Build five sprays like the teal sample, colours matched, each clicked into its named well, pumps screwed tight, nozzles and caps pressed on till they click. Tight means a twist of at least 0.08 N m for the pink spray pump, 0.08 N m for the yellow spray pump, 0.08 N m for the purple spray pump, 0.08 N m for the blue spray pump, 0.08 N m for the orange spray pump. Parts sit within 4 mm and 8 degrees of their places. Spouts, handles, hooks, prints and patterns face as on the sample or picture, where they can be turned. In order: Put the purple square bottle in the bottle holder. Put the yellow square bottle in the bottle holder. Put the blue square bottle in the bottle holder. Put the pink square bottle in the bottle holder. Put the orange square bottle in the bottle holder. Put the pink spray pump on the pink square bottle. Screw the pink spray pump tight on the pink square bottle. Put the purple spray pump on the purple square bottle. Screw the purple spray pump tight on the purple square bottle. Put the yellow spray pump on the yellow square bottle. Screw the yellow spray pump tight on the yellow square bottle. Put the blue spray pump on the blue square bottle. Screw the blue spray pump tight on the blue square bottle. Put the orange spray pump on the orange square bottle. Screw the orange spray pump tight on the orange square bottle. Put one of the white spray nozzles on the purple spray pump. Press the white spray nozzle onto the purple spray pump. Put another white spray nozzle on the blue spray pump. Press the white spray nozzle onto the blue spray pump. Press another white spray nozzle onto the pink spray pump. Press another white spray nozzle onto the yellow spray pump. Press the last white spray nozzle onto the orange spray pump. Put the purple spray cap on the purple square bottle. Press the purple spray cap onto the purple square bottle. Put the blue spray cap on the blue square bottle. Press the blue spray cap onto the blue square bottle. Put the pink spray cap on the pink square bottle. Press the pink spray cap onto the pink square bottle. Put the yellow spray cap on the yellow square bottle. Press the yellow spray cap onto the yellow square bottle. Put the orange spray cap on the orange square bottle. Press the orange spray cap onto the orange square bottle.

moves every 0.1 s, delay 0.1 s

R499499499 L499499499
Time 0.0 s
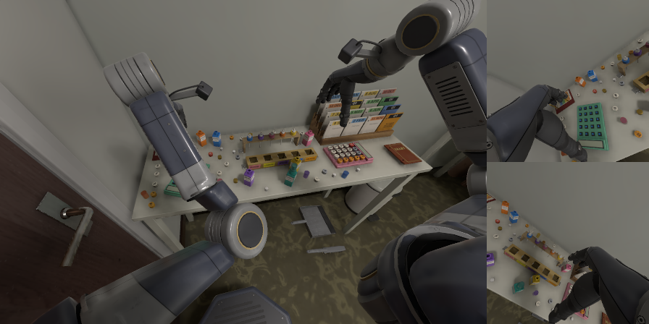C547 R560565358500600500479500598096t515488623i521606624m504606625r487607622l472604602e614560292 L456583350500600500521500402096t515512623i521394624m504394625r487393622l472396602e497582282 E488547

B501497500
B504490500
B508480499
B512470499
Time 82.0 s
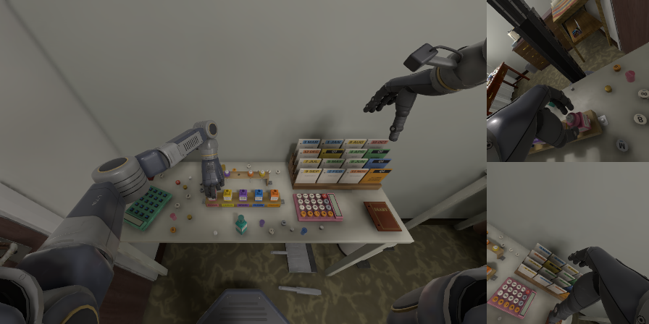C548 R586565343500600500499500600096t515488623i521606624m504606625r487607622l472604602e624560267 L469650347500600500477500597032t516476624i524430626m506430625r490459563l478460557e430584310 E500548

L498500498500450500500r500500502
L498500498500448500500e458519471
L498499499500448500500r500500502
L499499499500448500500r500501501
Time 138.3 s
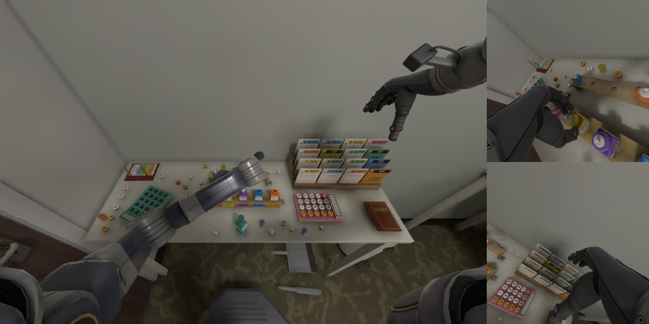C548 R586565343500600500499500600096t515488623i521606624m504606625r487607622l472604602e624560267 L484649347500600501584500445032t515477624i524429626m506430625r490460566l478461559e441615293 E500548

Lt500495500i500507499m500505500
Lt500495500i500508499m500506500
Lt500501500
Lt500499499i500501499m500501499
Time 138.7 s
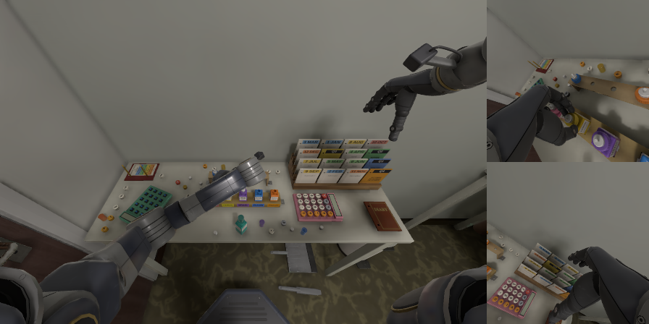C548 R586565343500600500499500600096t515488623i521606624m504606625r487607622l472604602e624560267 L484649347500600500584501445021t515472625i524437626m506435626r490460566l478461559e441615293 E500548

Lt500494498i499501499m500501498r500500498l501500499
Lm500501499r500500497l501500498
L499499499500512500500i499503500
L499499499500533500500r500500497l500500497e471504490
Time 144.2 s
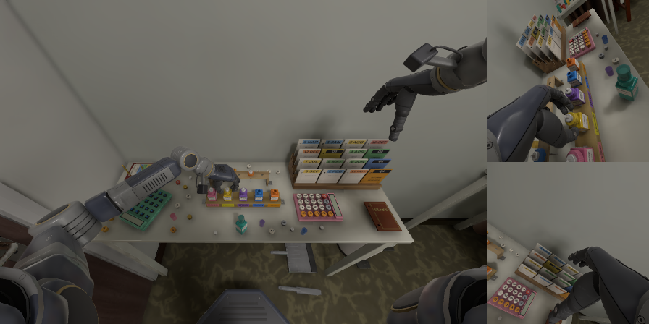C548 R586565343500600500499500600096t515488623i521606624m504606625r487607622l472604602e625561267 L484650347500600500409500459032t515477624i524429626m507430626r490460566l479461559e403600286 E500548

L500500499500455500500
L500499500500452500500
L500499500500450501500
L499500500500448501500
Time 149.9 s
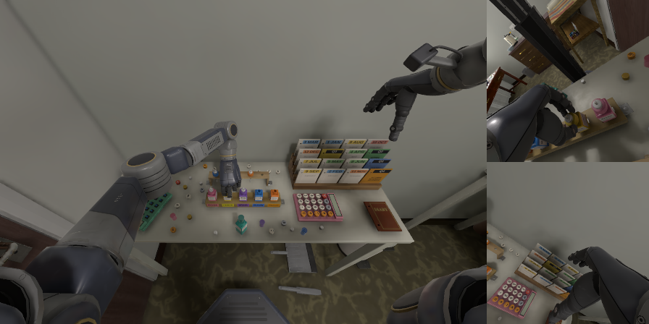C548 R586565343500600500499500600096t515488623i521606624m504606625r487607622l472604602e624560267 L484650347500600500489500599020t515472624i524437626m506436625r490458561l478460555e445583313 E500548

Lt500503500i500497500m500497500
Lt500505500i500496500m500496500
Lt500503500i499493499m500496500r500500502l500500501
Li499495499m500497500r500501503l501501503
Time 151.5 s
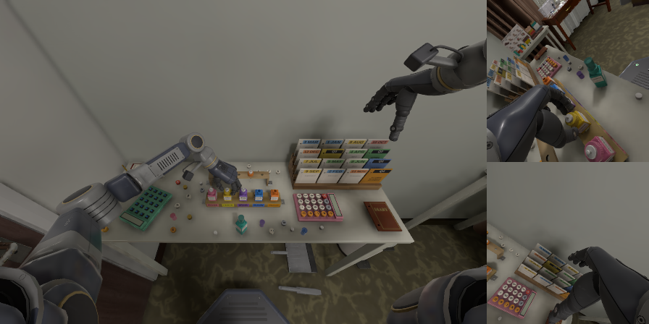C548 R586565343500600500499500600096t515488623i521606624m504606625r487607622l472604602e624561267 L484650347500600500402500518032t514477624i524430625m506430625r490460566l479461559e412595298 E500548

L500499499500453500500e478509475
L500499499500456500500
L500500498500458500500
L500500498500459500500
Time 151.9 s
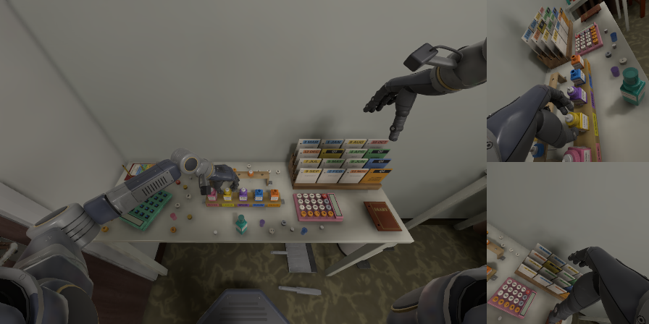C548 R586565343500600500499500600096t515488623i521606624m504606625r487607622l472604602e625560267 L484650347499600500413499451032t514477624i524430625m506430625r490460566l479461559e402599287 E500548

L500499499501458500500
L500499500501455500500
L500499500500453500500
L499500500500452500500
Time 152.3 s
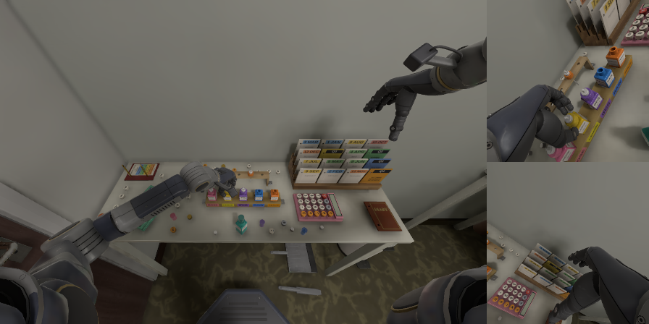C548 R586565343500600500499500600096t515488623i521606624m504606625r487607622l472604602e625560267 L485650347500600500461500408032t514477624i524430625m506430625r490460566l479461559e406608281 E500548

L499501500500451501500e539516511
L498501500500450501500
L498500500500451501500e543503521
L499500498500456501500
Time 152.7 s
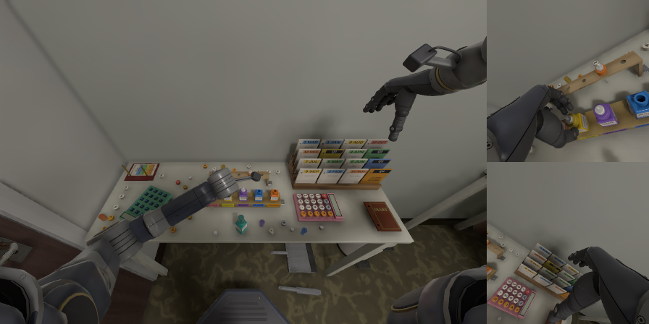C548 R586565343500600500499500600096t515488623i521606624m504606625r487607622l472604602e624561267 L484650347501600500533500405032t514477624i524430625m506430625r490460566l479461559e422616285 E500548

L499500498500473501500
L499500498
hold
hold
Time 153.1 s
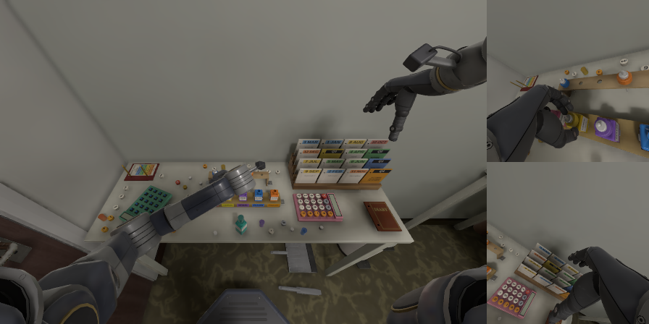C548 R586565343500600500499500600096t515488623i521606624m504606625r487607622l472604602e624560267 L484650347500600501561501421032t514477624i524430625m506430625r490460566l479461559e432616290 E500548

hold
Lt501499500m500501500
Lt501495500i500505500m500505500
hold
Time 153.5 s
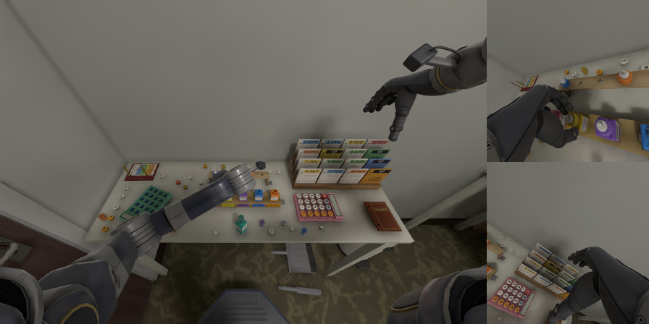C548 R586565343500600500499500600096t515488623i521606624m504606625r487607622l472604602e624560267 L484650347500600500561500421031t515476624i524430625m506430625r490460566l479461559e433616290 E500548

Lt500495500m500505500
Lt500496500i500505500m500505500
Lt500501500i500505500m500505500
Li500505500m500501500
Lt500495499i500501500m500502499
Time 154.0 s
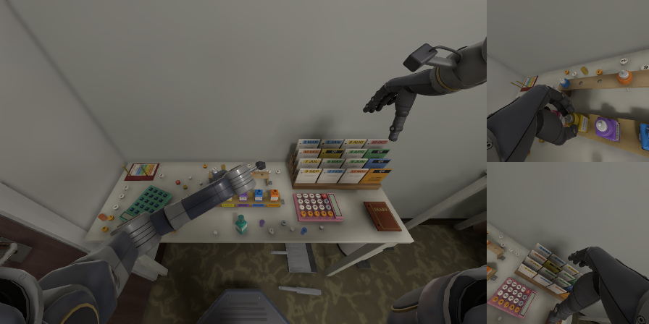C548 R586565343500600500499500600096t515488623i521606624m504606625r487607622l472604602e624561267 L484650347500600500561500421021t515472625i524436625m506436626r490460566l479461559e433616290 E500548

Lt501487497i499503499m500505498r500499498l500500498
Lt501481495i499505498m500508497r500500497
Li499507497m500508496l501500497
L499500500500514500500t501483495i499509497m500510496r500500497
L499500500500535500500r500500497l501499497e468499488
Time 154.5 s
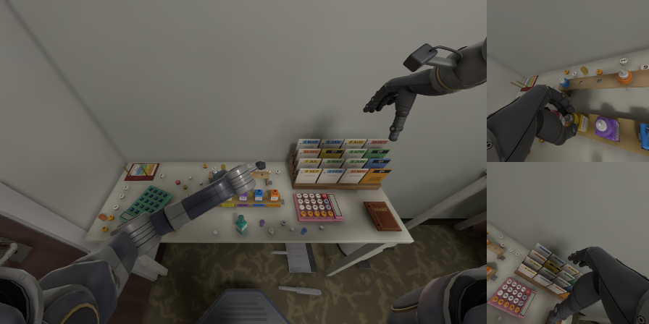C548 R586565343500600500499500600096t515488623i521606624m504606625r487607622l472604602e624561267 L484650347500600500561500421018t515470624i524437626m506437626r490460564l479461558e433616290 E500548

L499499499500549500500i499507498m500509497
L499499499500553500500r500500497l500500498e455492482
L499499499500553499500l500500498
L500499499500553499500e461476494
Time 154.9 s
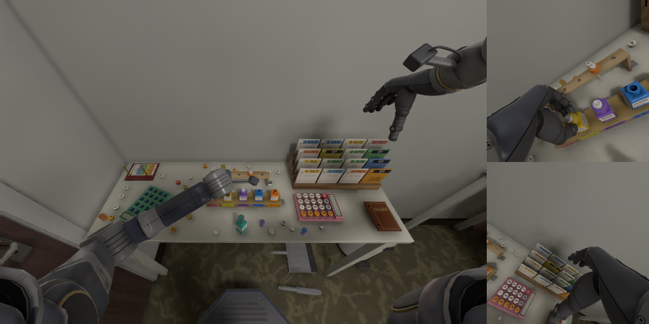C548 R586565343500600500499500600096t515488623i521606624m504606625r487607622l472604602e625560267 L485650347499600500501500400018t516471624i524438625m506438626r490460561l479460554e417614283 E500548

L500500499500551500500r500499497l500499498
L499500499500546499500
L499499499500543499500
L499499499500542500500
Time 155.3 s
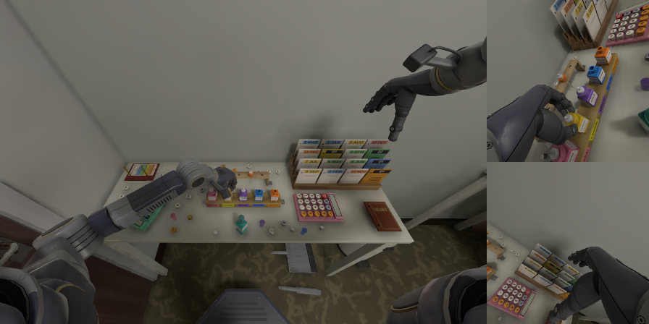C548 R586565343500600500499500600096t515488623i521606624m504606625r487607622l472604602e625561267 L485651347499600500432500427018t516470624i524438625m506438626r490459557l478459552e403603283 E500548

L500499499500541500500r500499499l500499499
L500499499499543500500
L500499499499548499500
L500499499500551499500i498508498r499498499
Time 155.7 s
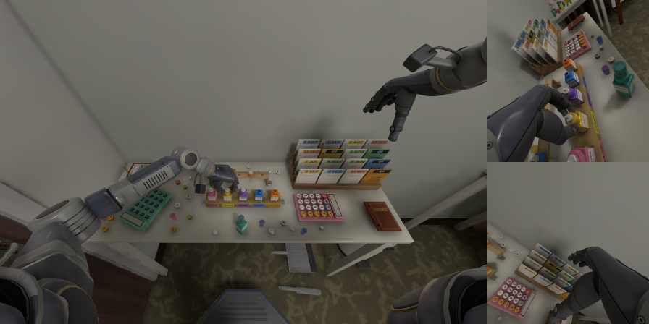C548 R586565343500600500499500600096t515488623i521606624m504606625r487607622l472604602e625561267 L484650347499600500402499482018t518470624i524437625m506438626r490458556l478459551e404596290 E500548

L500499498500553499500
L500499497500554500500t495484495i498509497m500507497e545479535
L499499497500554500500
L499498498500544500500t491484495
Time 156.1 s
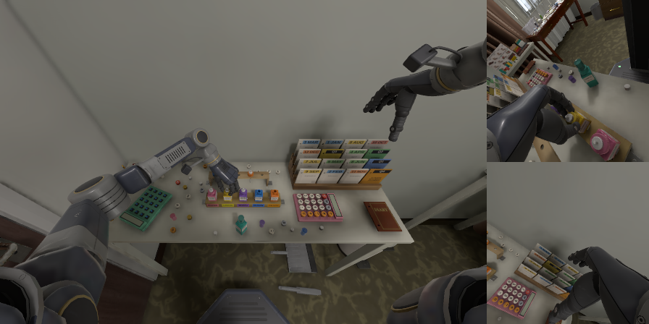C548 R586565343500600500499500600096t515488623i521606624m504606625r487607622l472604602e624561266 L484651347500600500417500556017t522470624i523437626m506439625r490457556l478458551e420590304 E500548

L498498497500523500500
hold
Li499510497m500503498
hold
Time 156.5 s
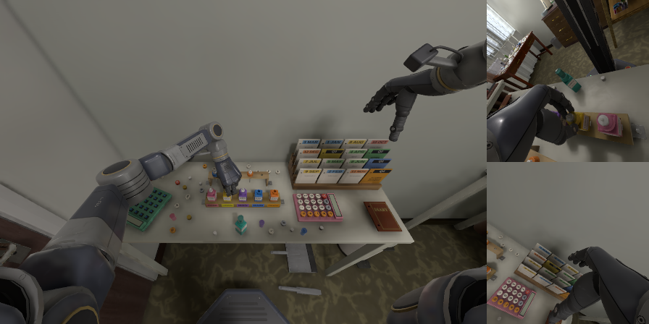C548 R586565343500600500499500600096t515488623i521606624m504606625r487607622l472604602e624560266 L485650347501600500446501584017t517470624i523436626m506441625r489457556l478458551e431586309 E500548

L497499497500509501500
L497499497500528501500
L497499497500534501500
L498498498501520501500
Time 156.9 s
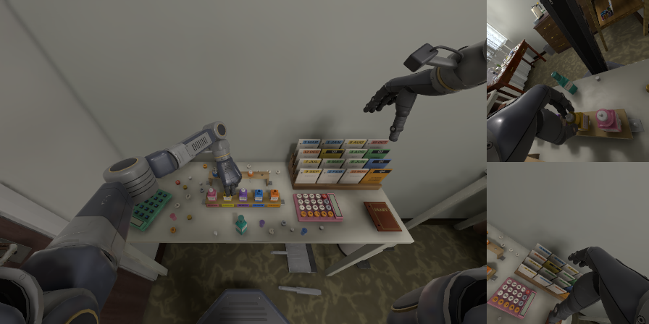C548 R586565343500600500499500600096t515488623i521606624m504606625r487607622l472604602e624560266 L485650347501600499463501593017t516470624i523436625m505439625r489457556l478458551e437585311 E500548

hold
L497499498500501500500
hold
hold
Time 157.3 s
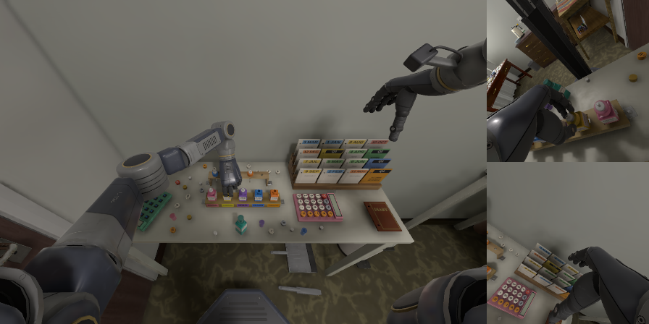C548 R586565343500600500499500600096t515488623i521606624m504606625r487607622l472604602e624560266 L485650347500600499480501598017t513470624i523436626m506439625r489457556l478458551e442584312 E500548

Lt500491497i500506498m500503499
Lt500499500i500501500m500501500
Lt500501500i500499500m500498500
Lt500502500i499497500m500497500
Lt500503500i500496500m500496500
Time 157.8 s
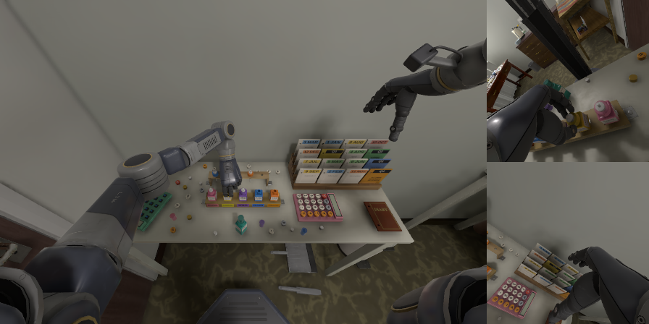C548 R586565343500600500499500600096t515488623i521606624m504606625r487607622l472604602e624560267 L485650347500600499480501598021t513472625i524435626m506438625r489457556l478458551e442584313 E500548

Lt500506500i500493500m500492500r500501502l500501501
Lt501506500i500495500m500490500r500502504l500502504
Lt501504500i500497500m500493500r501503505l501503504
Lr500501506l501501505
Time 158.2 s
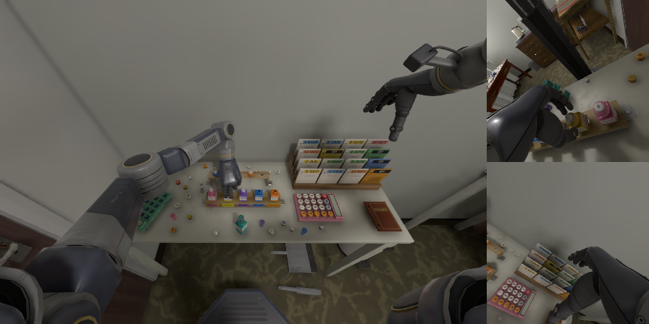C548 R586565343500600500499500600096t515488623i521606624m504606625r487607622l472604602e624561267 L484650347500600499480501598034t514478625i523428626m506429625r490458558l478460553e442584313 E500548

Lt501500500m501500500r500500504
L499499498500490500500r500500504l501500503e492498500
L499499498501470500500r500500502l500500502
L498499499501454500500r500500502l500500502
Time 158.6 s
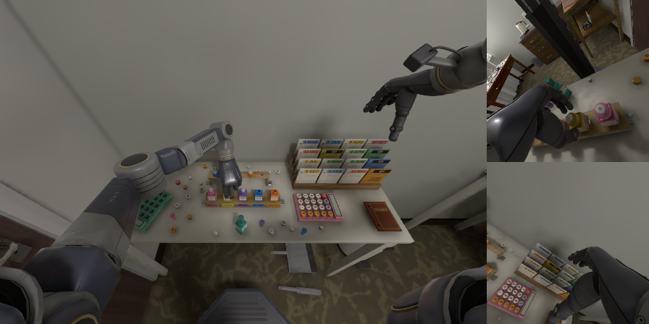C548 R586565343500600500499500600096t515488623i521606624m504606625r487607622l472604602e624561267 L484650347500600500468500595035t515478624i523428626m507428625r490459564l479461558e440583313 E500548

L497499499500448499500r500500502e448518479
L498498499500447499500
L499498499500448499500
L500498499500448500500e460516468
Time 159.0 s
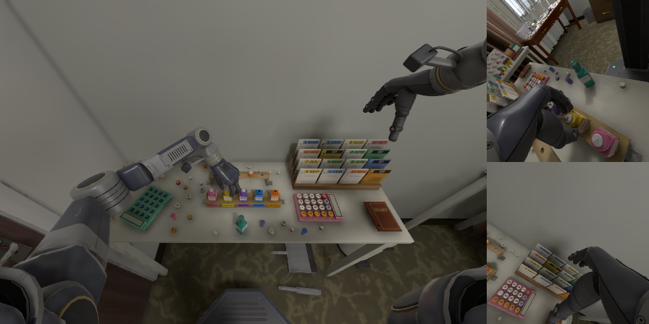C548 R586565343500600500499500600096t515488623i521606624m504606625r487607622l472604602e625561267 L484650347500600500416500554035t515478624i523428626m507428625r490459566l478461559e419591304 E500548

L500499499500449500500
L500499498500451499500
L500499498500454499500e486519472
L500498498500458500500e499528474
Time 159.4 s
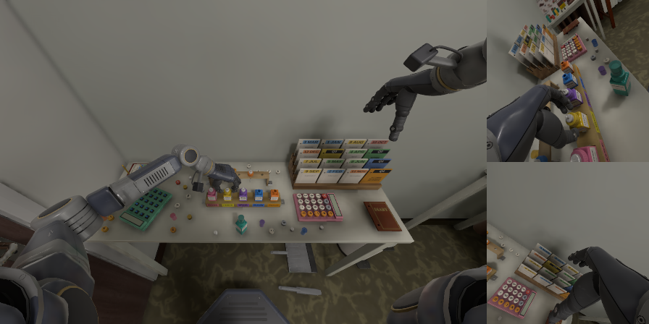C548 R586565343500600500499500600096t515488623i521606624m504606625r487607622l472604602e625561267 L484650347500600500404500472035t515478624i523428626m507428625r490459566l478461559e404597290 E500548

L500491499500473500500
L499485501500489500500
L495484508500491500500
L491486514500485500500
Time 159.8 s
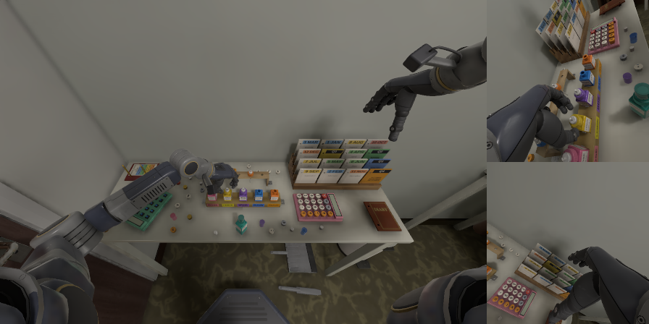C548 R586565343500600500499500600096t515488623i521606624m504606625r487607622l472604602e624561267 L484646348500600500420500441035t515478624i523428626m507428625r490459566l478461559e403603284 E500548

L488491517500482500500
L487495520501482500500
L487498521500481500500
L486499521500481500500
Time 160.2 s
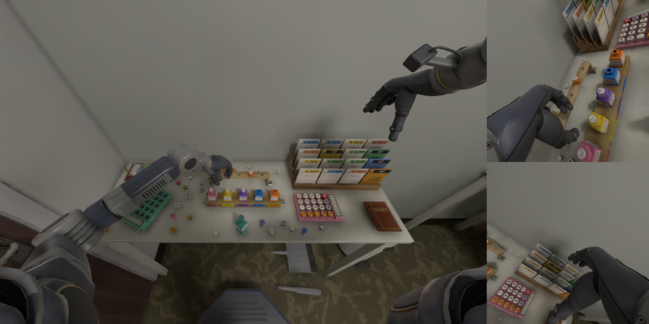C548 R586565343500600500499500600096t515488623i521606624m504606625r487607622l472604602e625561267 L479642356500600500438500421035t515478624i523428626m507428625r490459566l478461559e404603285 E500548

L486500521500481500500
L487500521501481500500
L486501521501482501500e507497509
L487502520500482501500e507496510
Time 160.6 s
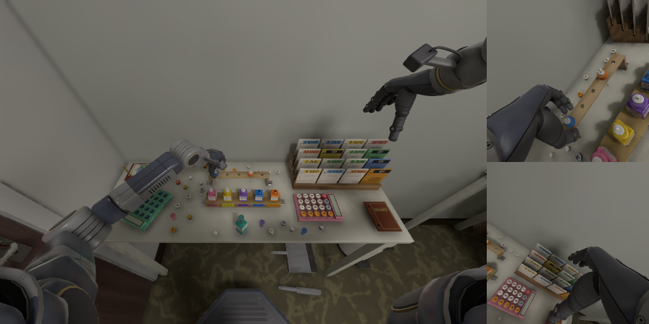C548 R586565343500600500499500600096t515488623i521606624m504606625r487607622l472604602e625561267 L473642366500600500464500407035t515478624i523428626m507428625r490459566l478461559e407603287 E500548

L490506515500485500500
L494509508501490500500
L496506503501495500500
hold
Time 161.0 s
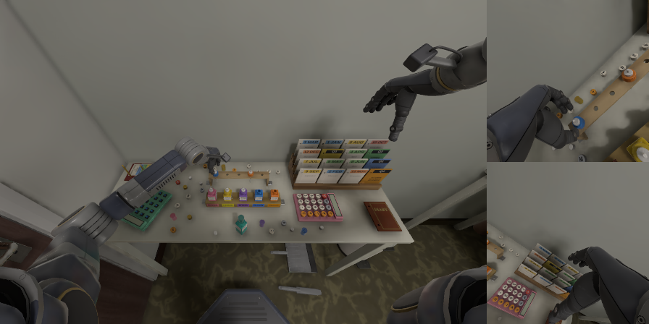C548 R586565343500600500499500600096t515488623i521606624m504606625r487607622l472604602e624561267 L469645372500600500482500402035t515478624i523428626m507428625r490459566l478461559e409603289 E500548

hold
L500509499t500496500i500504500m500503500
L499518499t500495500i500506500m500505500
L499518499t500495500i500506500
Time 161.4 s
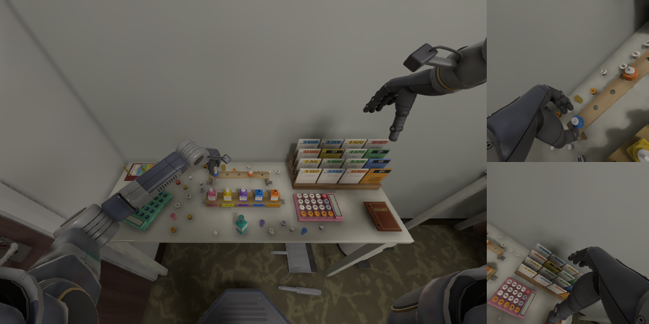C548 R586565343500600500499500600096t515488623i521606624m504606625r487607622l472604602e625561267 L469647372500600500483500401034t515478624i523429626m507428625r490459566l478461559e410604289 E500548

L499512499t500495500i500506500m500505500
L500506499t500495500i500506500m500505500
Lt500495500i500506500
Lt500501499i500501499m500505500
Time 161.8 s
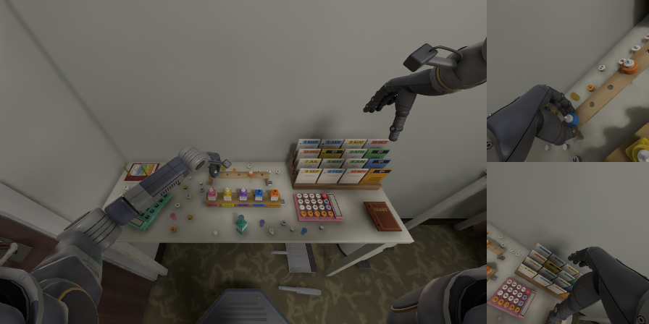C548 R586565343500600500499500600096t515488623i521606624m504606625r487607622l472604602e625561267 L469653372500600500483500401022t515472625i524436626m507435625r490459566l478461559e411607287 E500548

L499499499t501496499i500503499m500501500
L499493499t501490497i499505498m499502498r500500498l501500499
L499485499t502484496i499507498m499503498r500500497l501500497
L499473499i499507498m500505498e495487509
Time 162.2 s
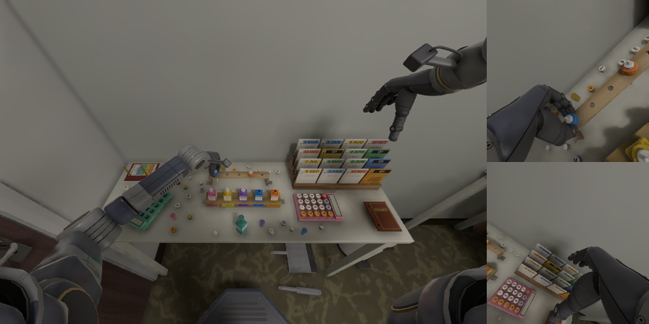C548 R586565343500600500499500600096t515488623i521606624m504606625r487607622l472604602e624561267 L469651372500600501483501401020t515471624i524437626m506436625r490459565l479461559e411606288 E500548

L499465499t501487497i499508498r500500497e494483511
L500465499m500505498r500500497l501500498
L503469497499499500500l501499498
L515476490499492500500r500500497l500499498
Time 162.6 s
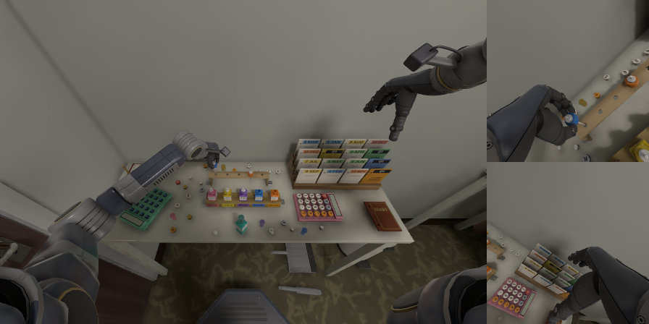C548 R586565343500600500499500600096t515488623i521606624m504606625r487607622l472604602e624560267 L469639372500600501483501401019t515470624i524438626m507436625r490460562l479461556e409601291 E500548

L529483484500485500500l500500498
L537490480500482500500r500499497l500500498e528497519
L539494478500481500500e533497520
L539496477500481500500e538498519
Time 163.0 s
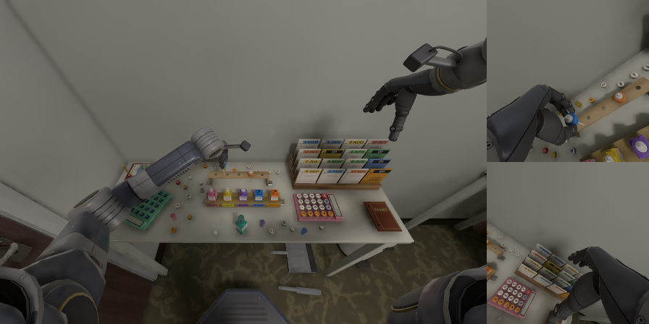C548 R586565343500600500499500600096t515488623i521606624m504606625r487607622l472604602e624561267 L482631365500600500505500400018t514471624i524438626m506437625r490459559l479460553e416599297 E500548

L539497477500481500500r500499498l500499498e543498518
L539498478500481500500e547497516
L539499478500481500500
L539499478500481500500t502487497r499499499l500499499
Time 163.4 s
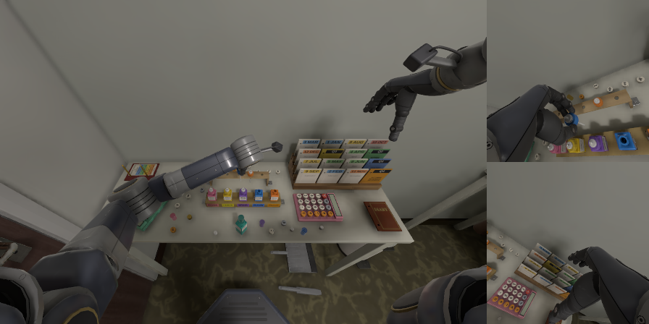C548 R586565343500600500499500600096t515488623i521606624m504606625r487607622l472604602e624560267 L500630356500600500534500406018t514471624i524438626m506437625r490458557l478459551e434598305 E500548

L537499478500482500500
L529501482500486500500
L519503488500491500500
L509502494500495500500
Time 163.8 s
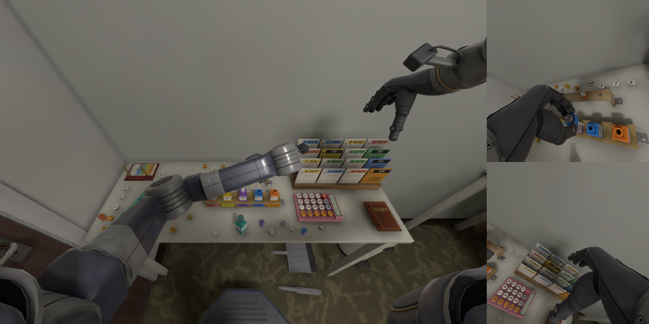C548 R586565343500600500499500600096t515488623i521606624m504606625r487607622l472604602e624560267 L513630348500600500554500416018t515470625i524438626m506437625r490457556l478458550e454597307 E500548

hold
hold
hold
L499502499500501498500
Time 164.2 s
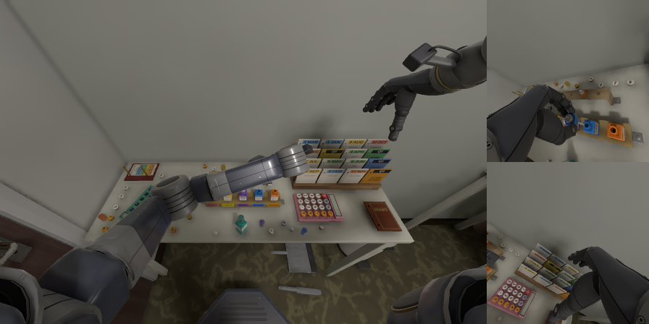C548 R586565343500600500499500600096t515488623i521606624m504606625r487607622l472604602e624560267 L516631347500600500558500418018t515470625i524438626m506437625r490457556l478458550e458597307 E500548

L499505499500500496500
L498513499e494505497
L498522499e495507496
L499527499e497510494
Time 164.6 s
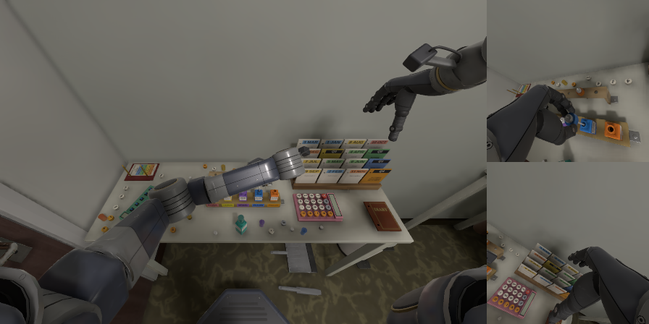C548 R586565343500600500499500600096t515488623i521606624m504606625r487607622l472604602e624561267 L516635347503600500558498418018t515470625i524438626m506437625r490457556l478458550e456599306 E500548

L499527499e498511493
L499521499e498508495
L499514499e499505497
L499505499501500499500
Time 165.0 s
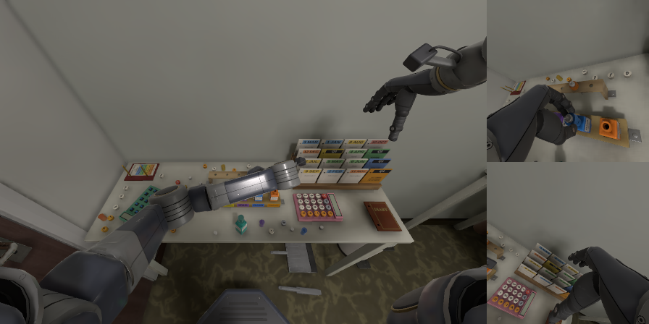C548 R586565343500600500499500600096t515488623i521606624m504606625r487607622l472604602e624560267 L516646347503600500558498418018t515470625i524438626m506437625r490457556l478458550e455603303 E500548

hold
hold
L499500499
hold
L499500499500500501500t502490497i498507498m500503499r500499500
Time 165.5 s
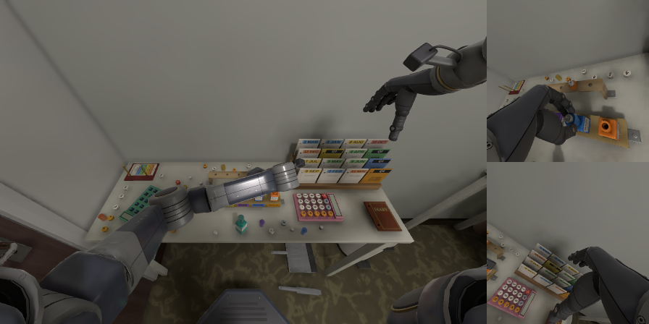C548 R586565343500600500499500600096t515488623i521606624m504606625r487607622l472604602e624560267 L516646347504600501558498418018t515470625i524438626m506437625r490457556l478458550e455604303 E500548

L500501499500500502500t501491497i498506498m500502499
L500502499t501492498m500502500
L499503499t501493498i499505498l500500501
L499504499m500501500r500500501
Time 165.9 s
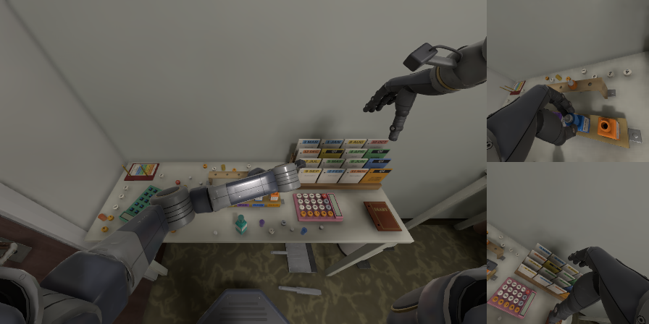C548 R586565343500600500499500600096t515488623i521606624m504606625r487607622l472604602e624560267 L516647347502600501558499418019t515471624i523438626m506436625r490457556l478458550e456603303 E500548

L499504499500501500500r500501501
L499502498500506501500r500501501l501501501
L499500499500514502500t501494499i500505499l501501501
L499499499500528501500r500500501e475500501
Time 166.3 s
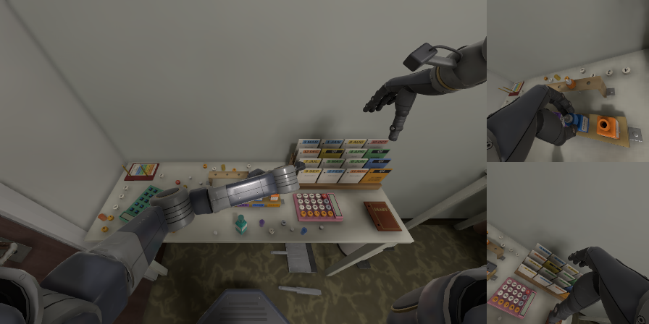C548 R586565343500600500499500600096t515488623i521606624m504606625r487607622l472604602e624560267 L516649347501600500556500417019t515471624i523437625m506436625r490457557l478458551e455604302 E500548

L499499499500541500500
L499500499500547500500l500500501e454499498
L499500498500549500500i499504499
L499500498499549500500e458492497
